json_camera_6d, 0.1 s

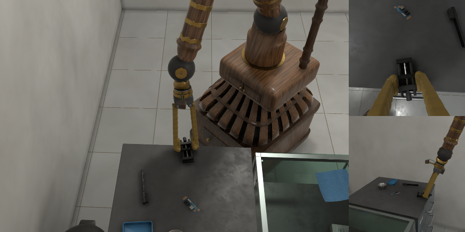R 45 111 1532, 6 87 49, -99 10 -6, 43. Camera 1281, -2 -64 -77
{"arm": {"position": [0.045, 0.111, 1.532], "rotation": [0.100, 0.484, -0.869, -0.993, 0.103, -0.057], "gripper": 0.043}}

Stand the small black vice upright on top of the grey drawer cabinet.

{"arm": {"position": [0.046, 0.113, 1.535], "rotation": [0.099, 0.483, -0.870, -0.993, 0.102, -0.056], "gripper": 0.037}}
